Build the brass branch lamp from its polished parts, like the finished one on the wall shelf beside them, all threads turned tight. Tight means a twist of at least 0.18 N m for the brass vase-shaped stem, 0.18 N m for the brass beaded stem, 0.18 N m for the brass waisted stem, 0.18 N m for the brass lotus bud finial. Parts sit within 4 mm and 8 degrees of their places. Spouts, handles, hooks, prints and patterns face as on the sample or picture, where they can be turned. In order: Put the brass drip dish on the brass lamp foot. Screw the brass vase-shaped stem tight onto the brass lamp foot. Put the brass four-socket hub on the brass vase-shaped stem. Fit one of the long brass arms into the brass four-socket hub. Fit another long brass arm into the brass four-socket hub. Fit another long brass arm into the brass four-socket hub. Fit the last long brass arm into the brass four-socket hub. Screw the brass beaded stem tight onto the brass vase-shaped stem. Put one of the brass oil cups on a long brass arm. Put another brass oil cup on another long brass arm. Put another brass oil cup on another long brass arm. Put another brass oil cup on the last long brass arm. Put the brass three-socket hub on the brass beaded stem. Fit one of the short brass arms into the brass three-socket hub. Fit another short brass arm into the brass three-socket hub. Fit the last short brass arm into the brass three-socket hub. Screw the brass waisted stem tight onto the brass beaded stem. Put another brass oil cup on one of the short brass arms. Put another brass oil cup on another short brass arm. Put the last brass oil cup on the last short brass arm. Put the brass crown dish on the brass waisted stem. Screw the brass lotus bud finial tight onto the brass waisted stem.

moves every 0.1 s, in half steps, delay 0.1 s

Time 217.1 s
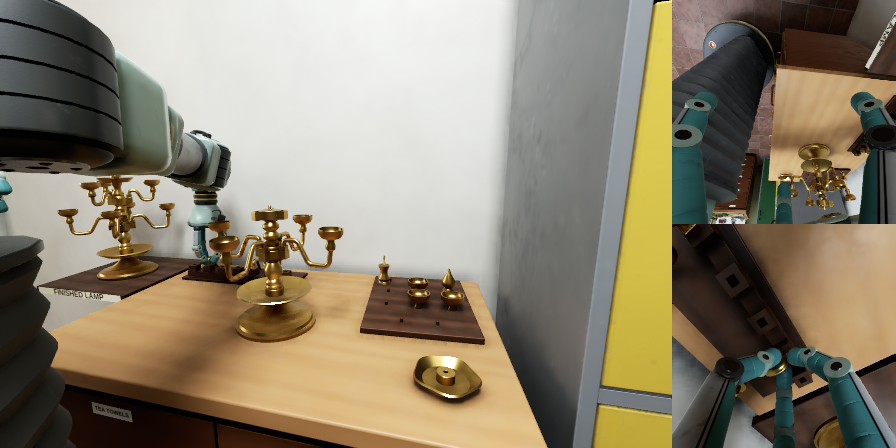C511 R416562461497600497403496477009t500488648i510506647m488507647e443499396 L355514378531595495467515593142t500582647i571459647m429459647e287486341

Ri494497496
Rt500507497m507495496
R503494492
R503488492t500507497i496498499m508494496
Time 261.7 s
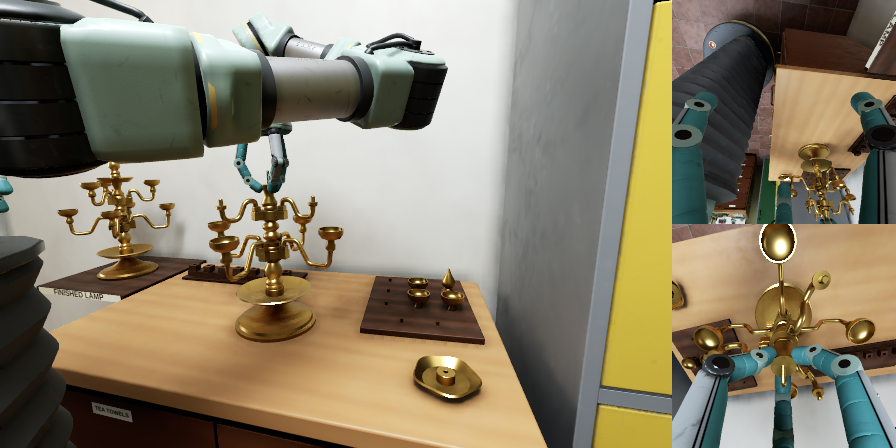C511 R473510396500600500444500583019t500483646i515508645m484508646e527477358 L355514378530595495467515593142t500582647i571459647m429459647e287487341

Rt500506497i494498497m507495496
Rt500502499i498499499m503498499
R497496497500496500500t500499500i501500500m499500500
R497496497500484500500t500498500i502501500m498501500
R497496497500464500500t500497500i502502500m497502500
R499496496500430500500t500496500i503503500m497502500
R499496496500398500500t500493500i506504500m495504500
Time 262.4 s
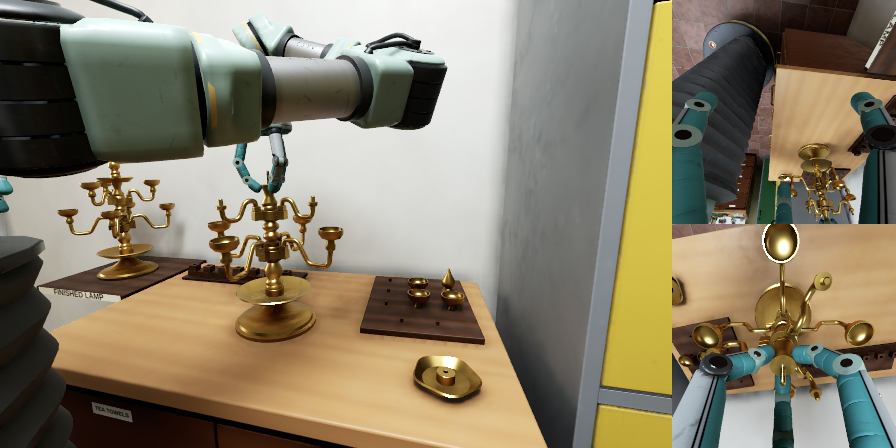C511 R473510396500600500439500580024t500480646i517509646m482509646e527477359 L355514378530595495467515593142t500582647i571459647m429459647e287487341

R500496497500370500500i506503501
R500498497500354500500m497503500
R500498497500346500500i502501501m498502500
R497498497501340501500i501501500
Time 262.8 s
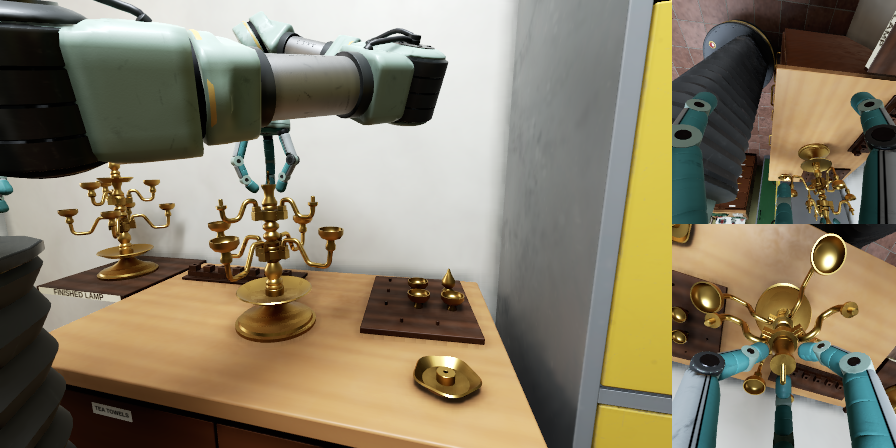C511 R473509396500600500406500534037t500473646i523513646m477513646e527476358 L355514378530595495467515593142t500582647i571459647m429459647e287487341

R497496497501338501500e499480496
R497496497501338501500
R499496496500338500500
R499496496500338500500
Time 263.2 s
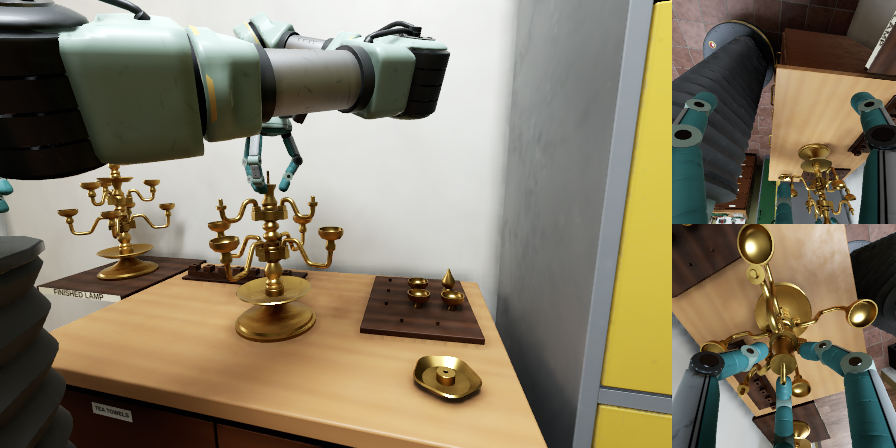C511 R473509396499600500411499454039t500473646i524513646m476514646e527473357 L355514378530595495467515593142t500582647i571459647m429459647e287487341

R499496496500338500500
R499496499500338500500
R499498499501338501500
R499498499501338501500
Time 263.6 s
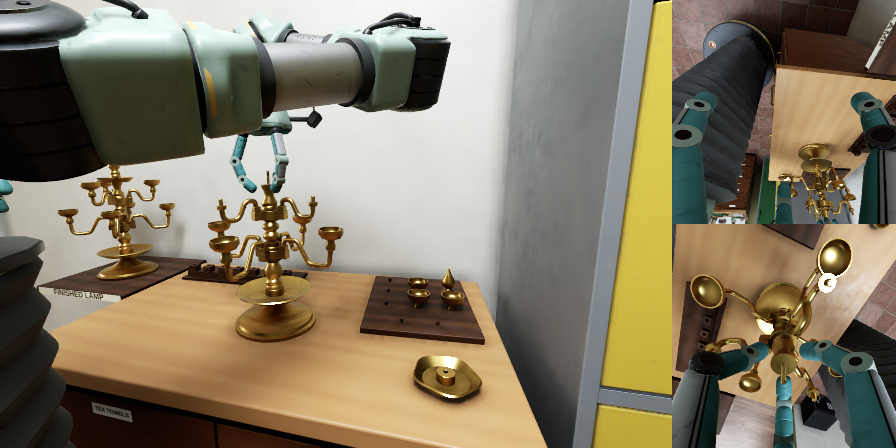C511 R473509396500600499474499404039t500473646i524514646m476514646e527472356 L355514378530595495467515593142t500582647i571459647m429459647e287487341

R499498496501338501500
R499496496500338500500
R499496496500338500500
R499496496500338500500
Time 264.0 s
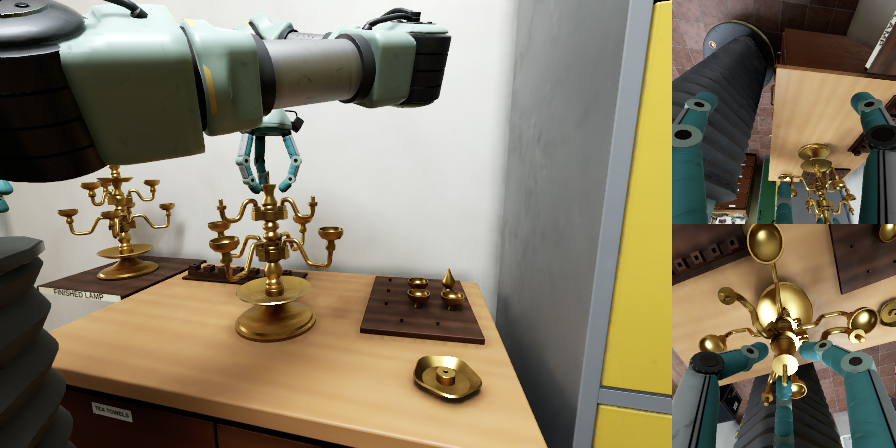C511 R473510396500600499553500416039t500473646i524514646m476514646e527470356 L355514378530595495467515593142t500582647i571459647m429459647e287487341

R497496497500338500500e497480497
R497496497501338501500
R497496497501338501500
R499496496501338501500t500502500i498499500m502499500
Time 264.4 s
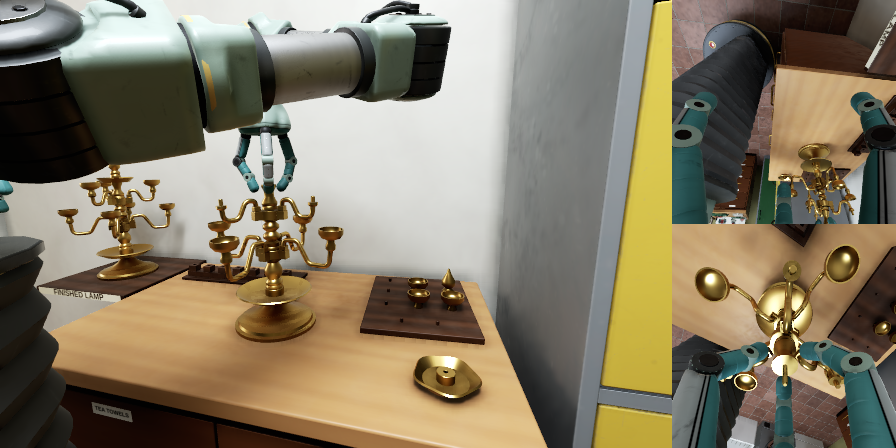C511 R473509396501600499598499483039t500473646i524514646m476514646e527468355 L355514378530595495467515593142t500582647i571459647m429459647e287487341

R499498496500338500500t500504499i495497498m506497498
R500498497500338500500t500502500i498499500m502499500
R499498499500342500500t500505499i494497498m506497498
R499496499500352500500t500502501i499500501m501500501
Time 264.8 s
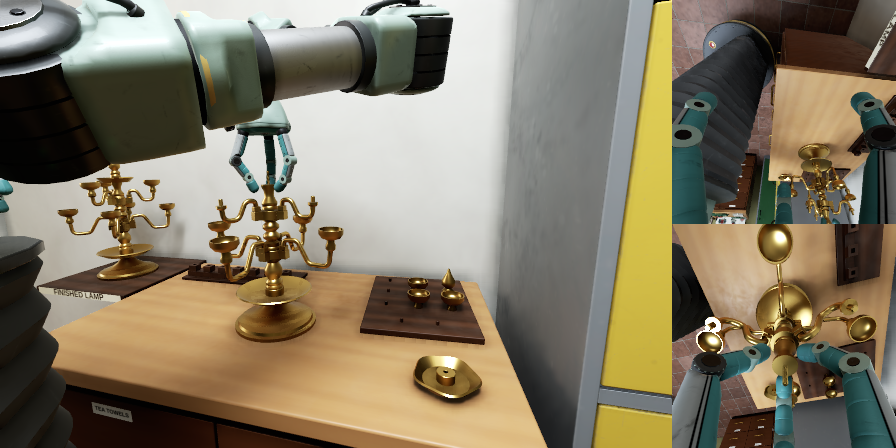C511 R473509396500600500579500561032t500476646i521512645m480512646e527467354 L355514378530595495467515593142t500582647i571459647m429459647e287487341

R499496496500378500500t500503501i498499501m502499501
R499496496500408500500t500503500i498499501m502499501
R499496496500444500500t500505500i497498500m503498500
R500496497500474500500t500501500i499499500m501499500
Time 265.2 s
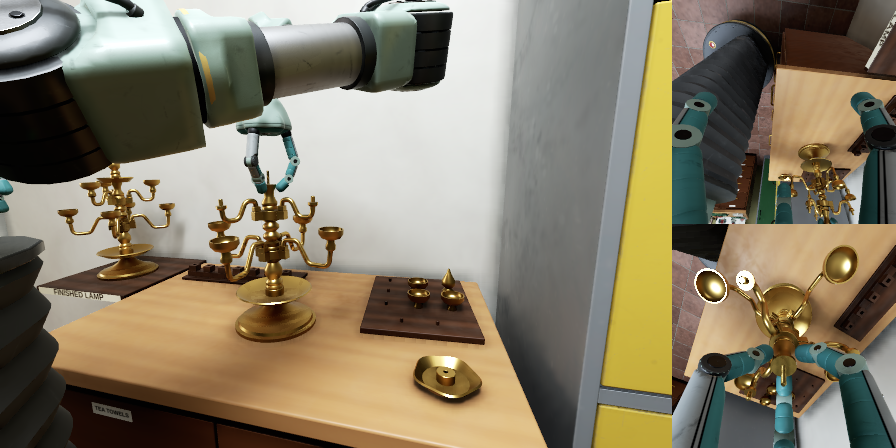C511 R473509396500600500523500597026t500479647i518511646m482511646e527466354 L355514378530595495467516593142t500582647i571459647m429459647e287487341

R499498499500504500500t500508497i491494496m510494496
R499498499500532500500t500513494i484491491m517490491
R497498497500568500500t500510495i488493493m513493493
R497496497500602500500t500510495i488494494m513493493e497500506
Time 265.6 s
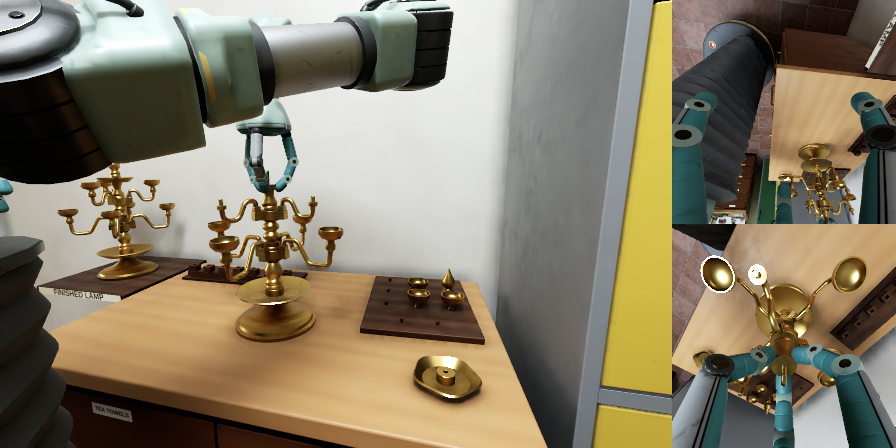C511 R473510396500600500516500599019t500483646i515508645m485509646e527466354 L355514378530595495467515593142t500582647i571459647m429459647e287487341

R497494497501630499500i488495494m512493493
R497494497501648499500t500509496m512492493
R497494497501656499500
R499496496500660500500
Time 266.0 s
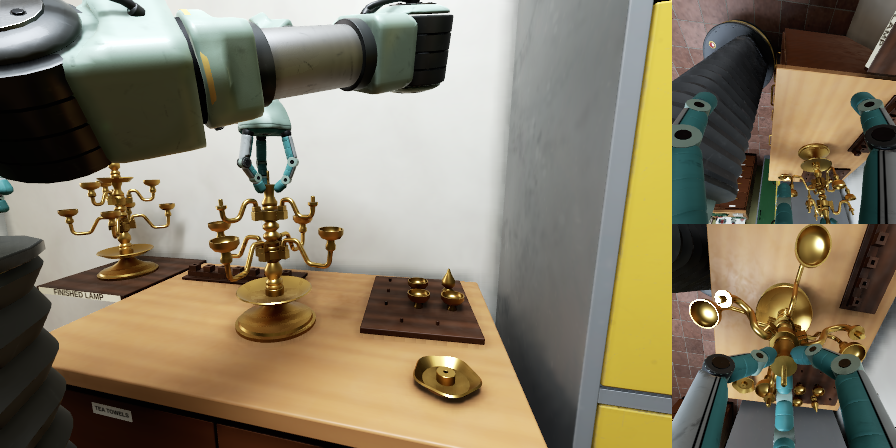C511 R473510396500600500567500574018t500483646i515508645m485509646e527467354 L355513378530595495467515593142t500582647i571459647m429459647e287487341

R499496496500662500500
R499496496500662500500t500510495i487494493m513491492
R497494497500662500500e495502507
R497494497500662500500i486494493m513490492
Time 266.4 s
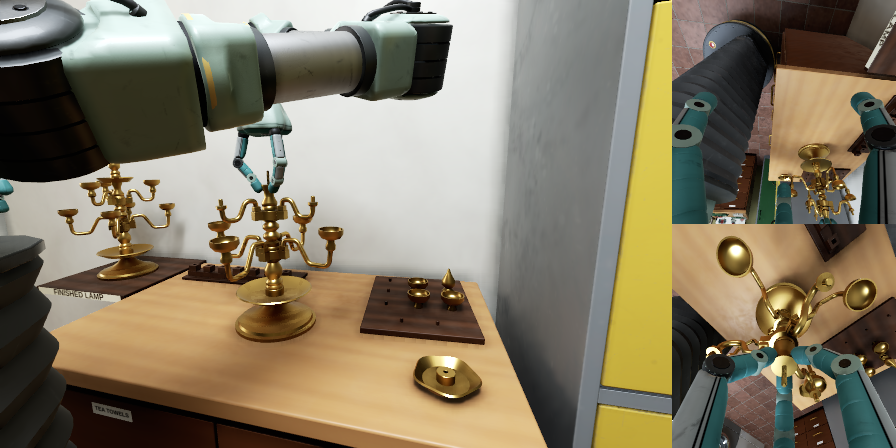C511 R473510396500600500600500502018t500483646i515508645m485509646e527469355 L355514378530595495467516593142t500582647i571459647m429459647e287487341

R497494497500662500500t500511495i485493492m514490491
R497494497500662497500t500512494i484493491
R496494496499662499500t500513493i482492490m517488489
R496494496499664499500
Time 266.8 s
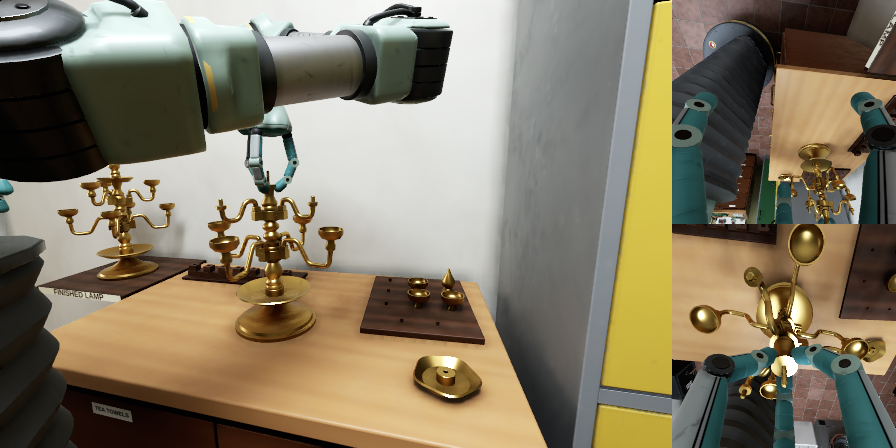C511 R473510396500600500569500427018t500483645i515508645m485509645e527470355 L355514378530595495467515593142t500582647i571459647m429459647e287487341

R496494496500664500500
R497494494501664499500i481492489
R496494496501662499500
R496494496500662500500
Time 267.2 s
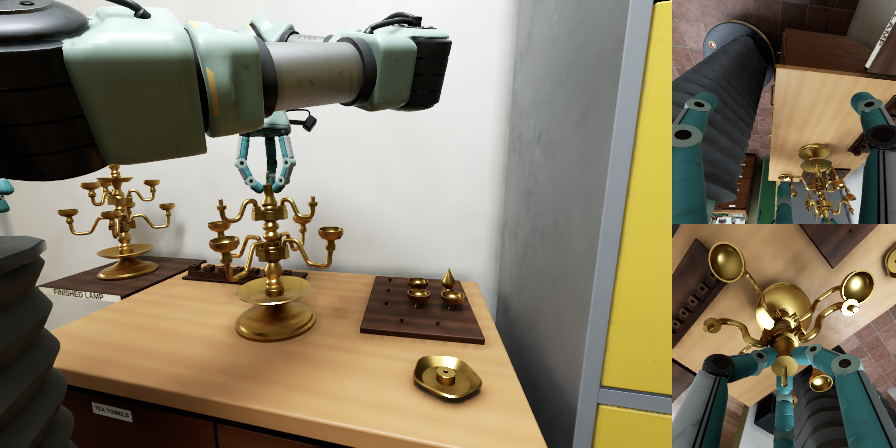C511 R473510396500600499492499400018t500484645i515508645m485509645e527472356 L355514378530595495467515593142t500582647i571459647m429459647e287487341

R496494496500662500500
R497494497500662500500t500514493m517488489e497506506
R497494497499662499500
R497494497499662499500
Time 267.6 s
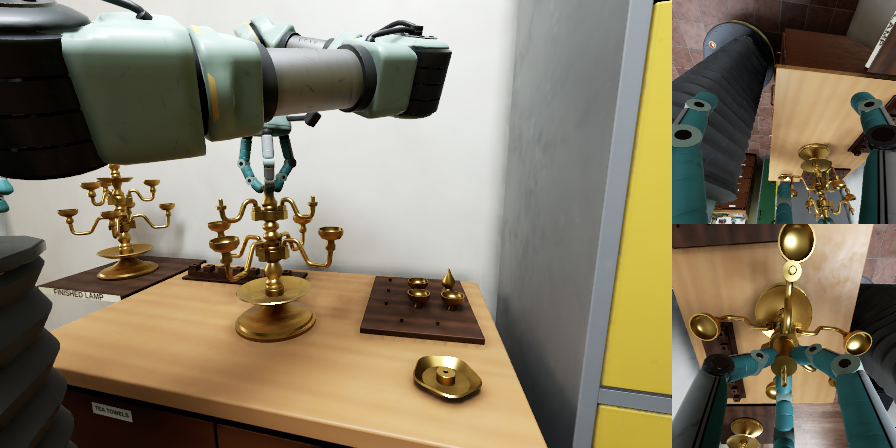C511 R473510396499600500421499439018t500483645i515508645m485508645e527474357 L355514378530595495467515593142t500582647i571459647m429459647e287487341

R497494497500662500500
R497494497500662500500
R497494497501658499500
R497494497500648500500
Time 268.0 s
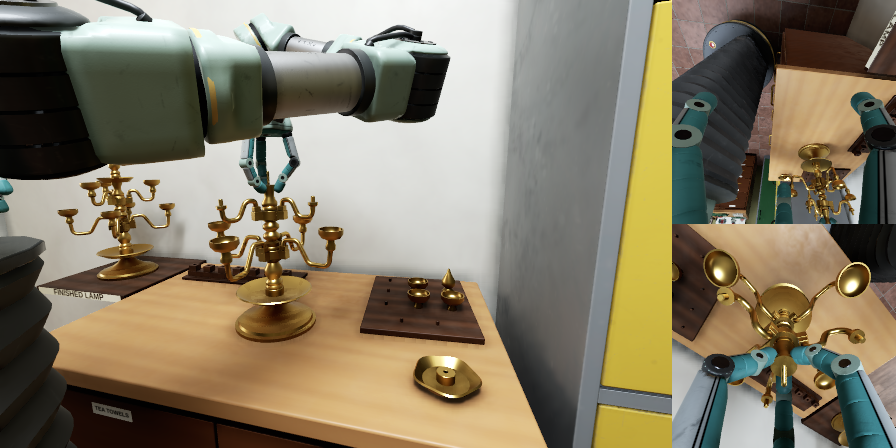C511 R473510396499600500401499517018t500483645i515508645m485508645e527475357 L355514378530595495467515593142t500582647i571459647m429459647e287487341

R497494497500622500500
R497494497500592500500
R497494497500556500500
hold
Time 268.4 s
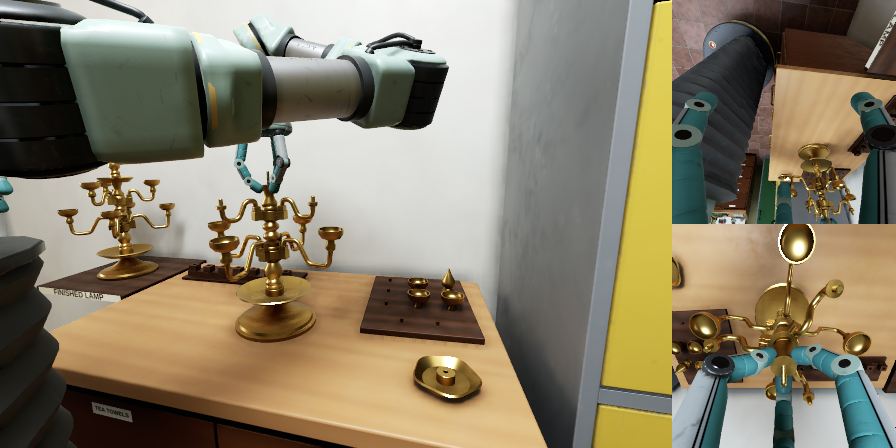C511 R473510396499600500434500575017t500483645i515508645m485508645e527477358 L355514378530595495467515593142t500582647i571459647m429459647e287487341

hold
hold
hold
hold
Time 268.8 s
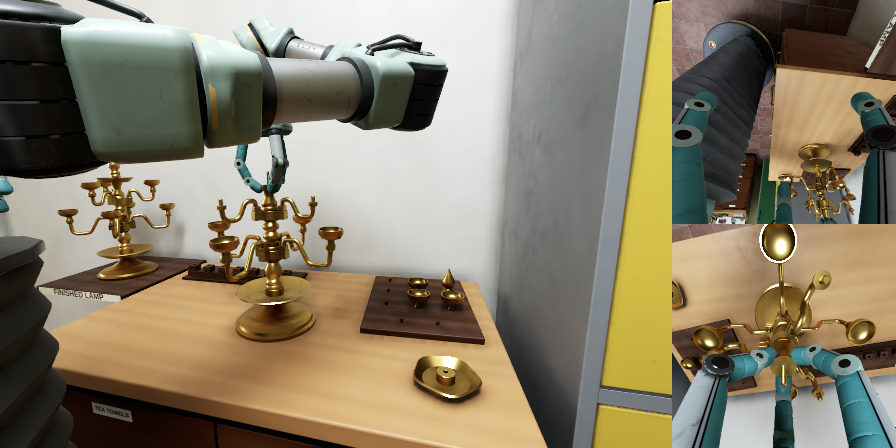C511 R473510396500600500444500583018t500483645i515508645m485508645e527477358 L355514378530595495467515593142t500582647i571459647m429459647e287487341

Rt500508497i490496495m509494495
R497494497500498500500t500499500i499500500m501500500
R497494497500484500500t500499500i501501500m499501500
R497496497500464500500t500498500i502501500m498501500
R497496497500430500500t500497499i503502499m497502499
R499496496500400500500t500493500i506504500m494504500
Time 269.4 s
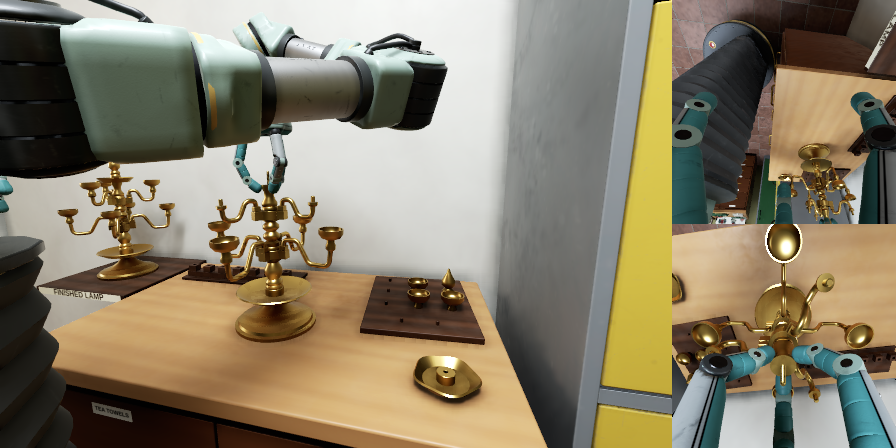C511 R473510396499600500437500577023t500480646i517509645m482509646e527477358 L355514378530595495467515593142t500582647i571459647m429459647e287487341

R500496497500372500500t500492500i507504501m494504500
R500498497500354500500m495503501e500484497
R500496497501344501500i503502501
R499496496501340501500t500499501
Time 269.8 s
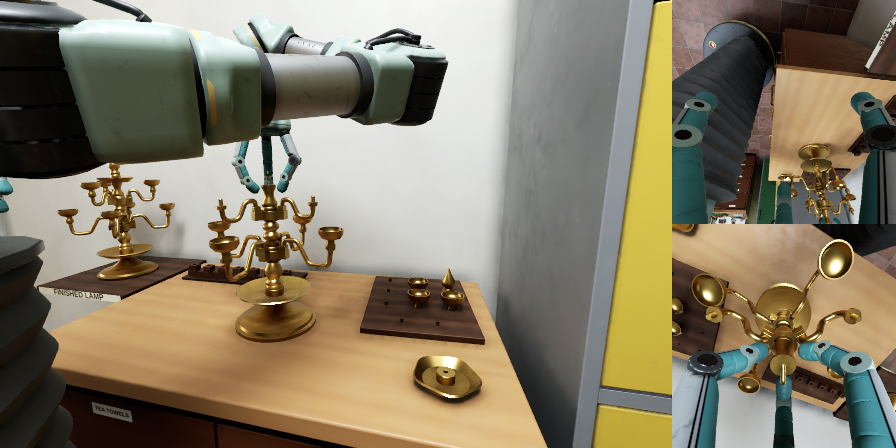C511 R473510396500600499403500525038t500472646i523513646m476513646e527476358 L355514378530595495467516593142t500582647i571459647m429459647e287487341

R497496497501338501500
R497498497500338500500
R497498497500338500500
R497498497500338500500
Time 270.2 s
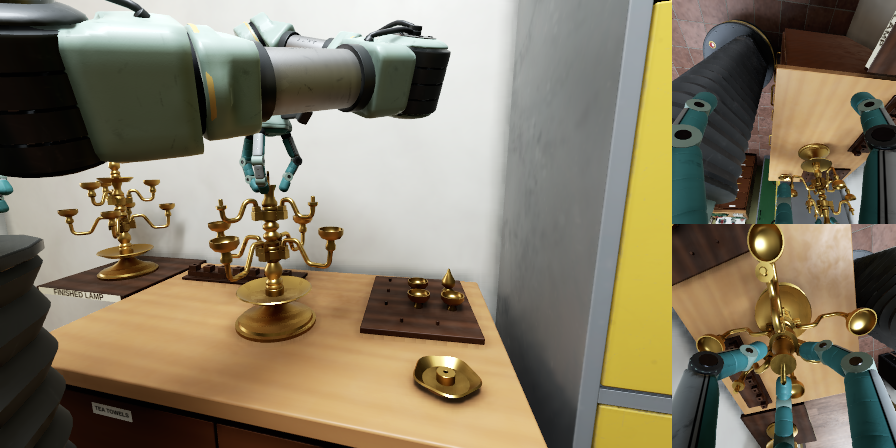C511 R473510396499600499416499445040t500471647i524513646m476514646e527474357 L355514378530595495467515593142t500582647i571459647m429459647e287487341

R497496497501338501500
R500496497501338501500e497482497
R500496497501338501500
R499496496501338501500
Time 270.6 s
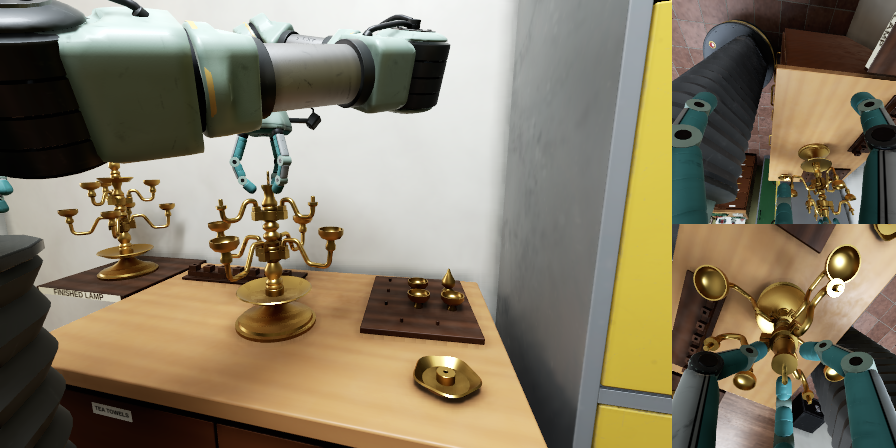C511 R473510396500600499484499401040t500472647i524513646m476514646e527472357 L355514378530595495467516593142t500582647i571459647m429459647e287487341

R499496496500338500500
R497496497500338500500
R499498496500338500500
R499496499501338501500
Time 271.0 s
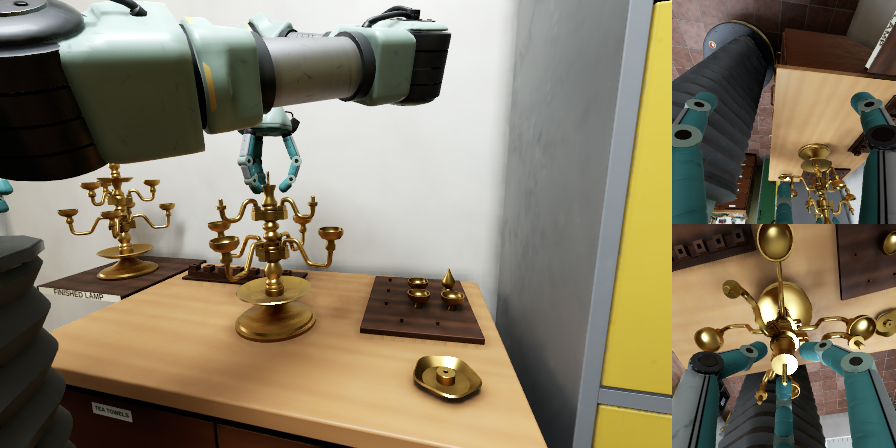C511 R473510396500600499562499422040t500472647i524513646m476514646e527470356 L355514378530595495467515593142t500582647i571459647m429459647e287487341

R500498497501338501500
R499496496501338501500
R499496496500338500500e497484497
R499496496500338500500t500501500
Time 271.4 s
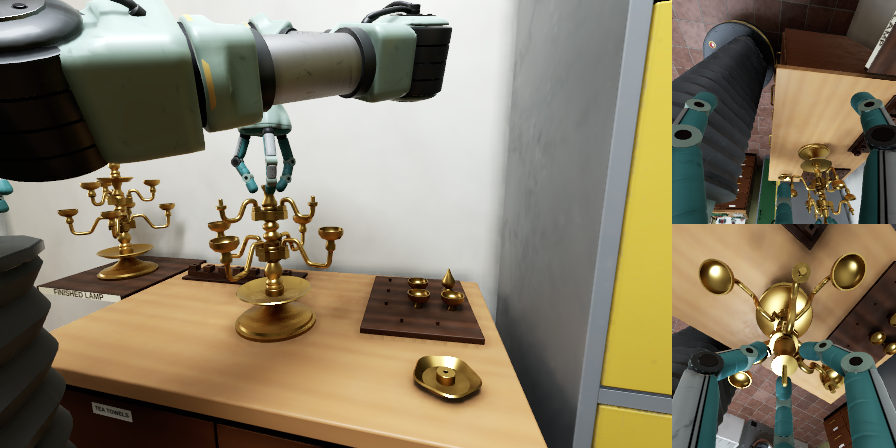C511 R473510396500600500600500493040t500472647i524513646m476514646e527469355 L355514378530595495467515593142t500582647i571459647m429459647e287487341

R497496497500338500500t500505499i495498499m505497499
R497496497500338500500t500502499i499499500m502499500
R499496499501342501500t500505498i494497498m506497498
R500498497501352501500t500502501i499499501m502499501
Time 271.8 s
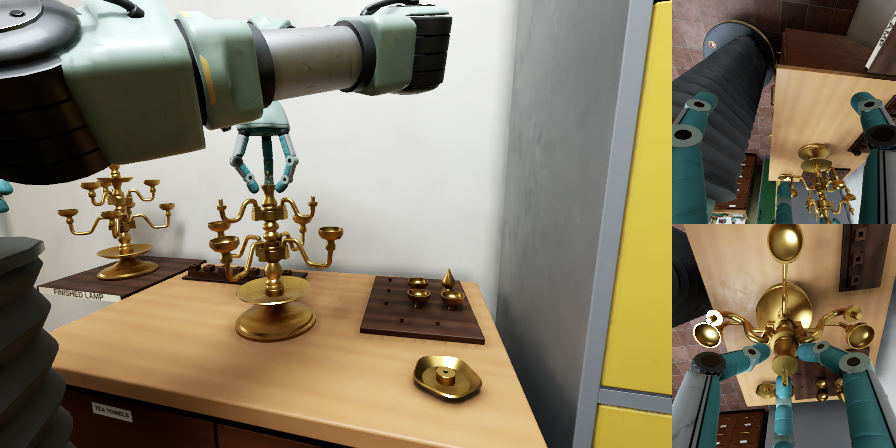C511 R473510396501600500573500569034t500475646i522512646m478512646e527467354 L355514378530595495467515593142t500582647i571459647m429459647e287487341

R500498497500378500500t500505501i497499501m503499501
R499498496500410500500t500503501i498499501m502499501
R497496497500444500500t500505500i496498500m504498500
R497496497500474500500t500502500i498499500m502499500
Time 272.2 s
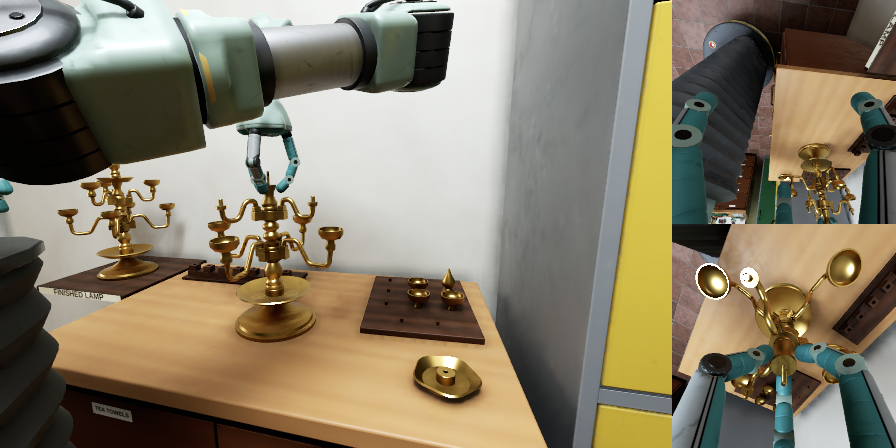C511 R473510396500600500519500598026t500479647i518511647m482511647e528466354 L355513378530595495467515593142t500582647i571459647m429459647e287487341

R497496497500504500500t500508497i490494496m510494496
R499496496500532500500t500513494i484490491m517490491
R499496496500568500500t500508497i491495496m510494495e497496503
R499496496500602500500t500507496i491496495m510494494
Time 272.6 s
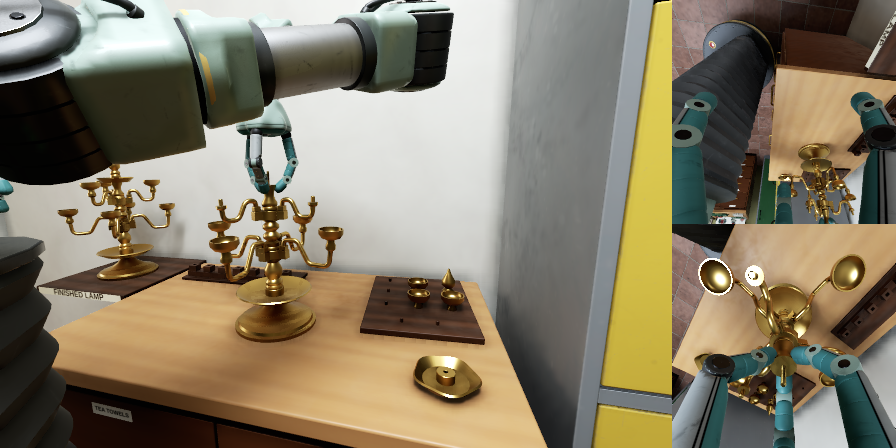C511 R473510396500600500520500598018t500483646i515508645m485509646e528466354 L355514378530595495467515593142t500582647i571459647m429459647e287487341

R497496497500630500500
R497496497501646499500t500507497i491496496m509493495
R497494497501656499500t500508497i490495496m510492495
R499494496500660500500t500509496i488494494m512491493
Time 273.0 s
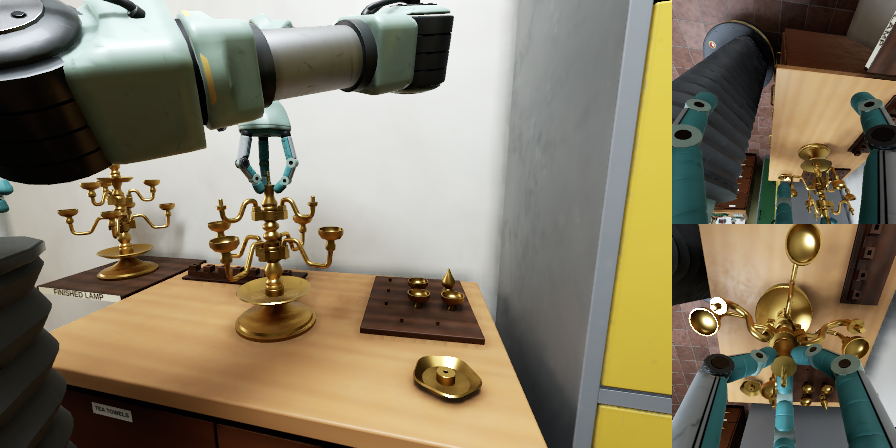C511 R473510396500600500574500567019t500483646i515508645m485510646e528467354 L355514378530595495467515593142t500582647i571459647m429459647e287487341

R499496496500662500500
R499496496500662500500i489495494m511491493
R499496496499662499500t500508496m510492494
R497494497499662499500e495504510
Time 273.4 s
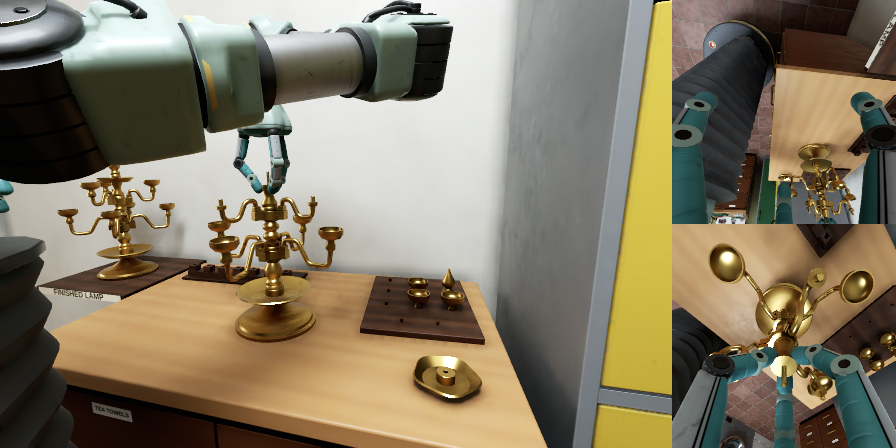C511 R473510396500600500600500491018t500483646i515508645m485510646e528469355 L355514378530595495467516593142t500582647i571459647m429459647e287487341

R496494496500662500500t500509496i488495494m511491493
R496494496500662500500t500508497i489495495m510491495
R496494496501662499500t500509496i487494493m512490493
R496494496500662500500t500511495i485493492m513489492
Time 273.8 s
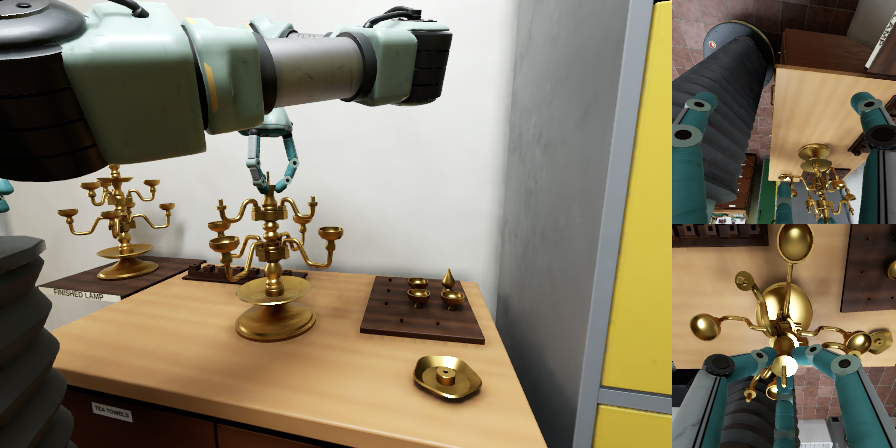C511 R473510396500600499561500421018t500483646i515508646m485509646e527470356 L355513378530595495467515593142t500582647i571459647m429459647e287487341

R496496496499664499500t500512494i484493491m514488491
R496496496500664500500m513489491
R497494497499662499500t500511495i485494492m512489492e497502506
R497494497500662500500
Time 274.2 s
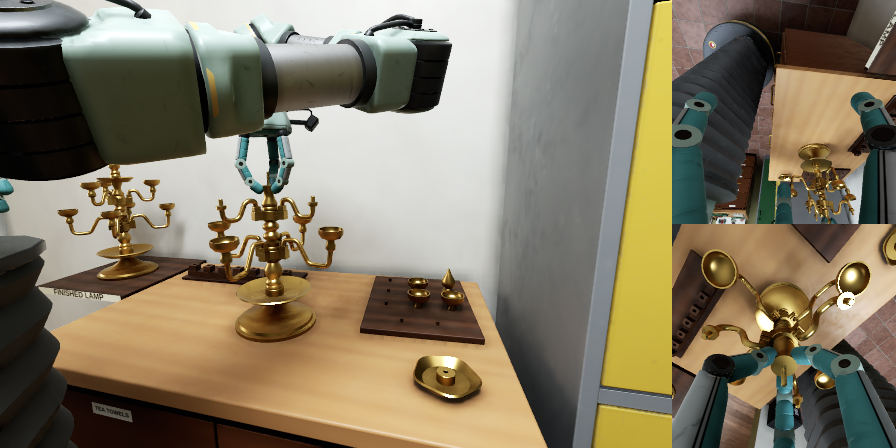C511 R473510396500600499482499402018t500483646i515508645m486509646e527472356 L355514378530595495467515593142t500582647i571459647m429459647e287487341

R497494497500662500500
R497494497501662499500
R497494497499662499500
R497494497499662499500
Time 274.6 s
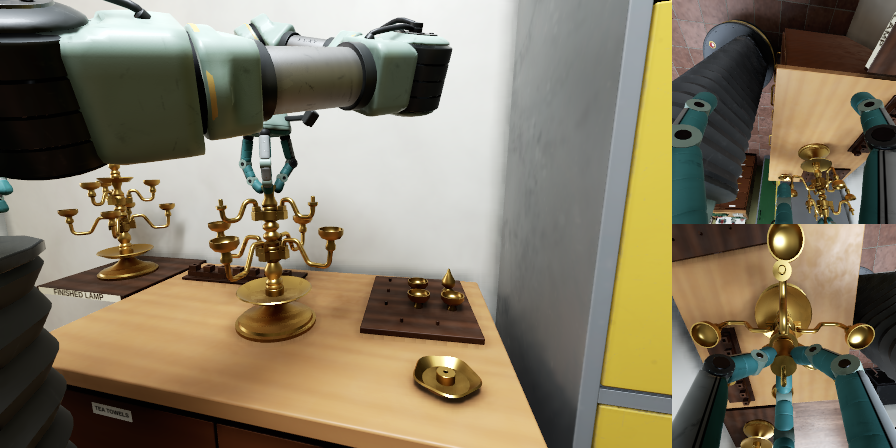C511 R473510396499600500415499447018t500483646i515508645m485509646e528473356 L355514378530595495467515593142t500582647i571459647m429459647e287487341

R497494497500662500500t500509496i488496494m510491494
R497494497501662499500t500507497i491497496m507493496
R497494497501658499500t500508496i489496495m509492494
R497496497500648500500t500507497i491497496m508493495
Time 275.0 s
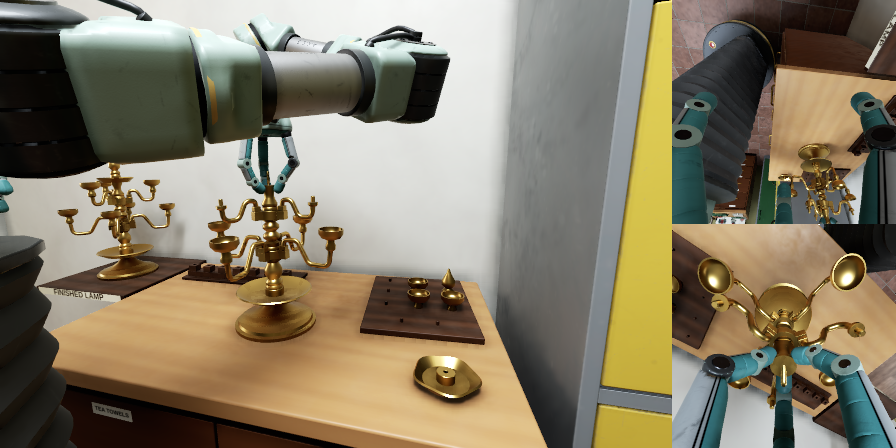C511 R473510396500600500404500527019t500483646i515508645m485509646e527475357 L355514378530595495467515593142t500582647i571459647m429459647e287487341

R497496497500622500500
R497496497500592500500
R497494497500556500500
R497494497500530500500
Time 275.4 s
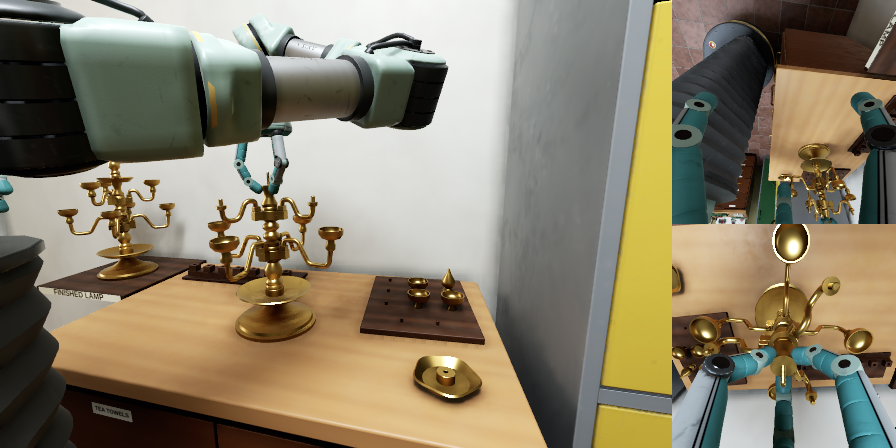C511 R473510396500600500437500578019t500482646i514508645m484508646e527477358 L355514378530595495467515593142t500582647i571459647m429459647e287487341

hold
hold
hold
hold
